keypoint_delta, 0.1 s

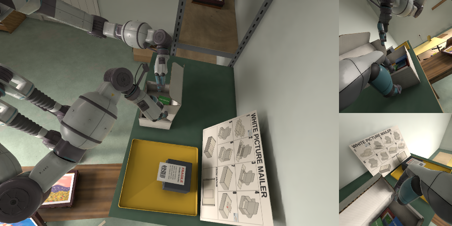R 55 675 406, 49 77 41, 43 20 -88, 0, tips 22 46 153, 24 74 155, 9 55 79. L 39 790 631, 6 94 -35, -7 35 93, 20, tips 21 -30 153, 22 -87 154, 9 -53 92. Base. Camera 1692, 11 86 50, 99 -12 0

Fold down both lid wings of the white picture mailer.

R505506504487498517505498502t499488500i499508499m500500505 L503520499493498497493502505t500500500i500500500m500500508 B500500500
